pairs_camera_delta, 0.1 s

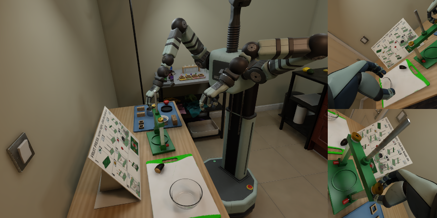R -59 -21 1118, 9 88 47, -80 34 -49, 21, tips 11 22 104, 20 58 105, 4 53 104, -8 34 51. L 190 -8 805, -5 87 50, 92 -15 36, 40, tips 13 -13 104, 19 -65 105, 5 -66 105, -9 -34 55. Base. Camera 1529, -7 -89 -45

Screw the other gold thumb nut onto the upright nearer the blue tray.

R: position x=-2 y=+0 z=+2 rotation rx=-1.4 ry=-5.8 rz=-3.0 grip=-15 thumb thumb_x=+3 thumb_y=+13 thumb_z=-4 index index_x=-1 index_y=-9 index_z=-2 middle middle_x=+0 middle_y=-4 middle_z=-2 ring ring_x=+0 ring_y=+0 ring_z=-2 | L: position x=-4 y=-4 z=+5 rotation rx=-0.3 ry=+0.1 rz=-0.1 grip=+1 thumb thumb_x=+0 thumb_y=+0 thumb_z=+0 index index_x=+0 index_y=+0 index_z=+0 middle middle_x=+0 middle_y=-1 middle_z=+0 ring ring_x=+0 ring_y=-1 ring_z=+0 | base forward=+0 left=+0 turn_left=+0.0
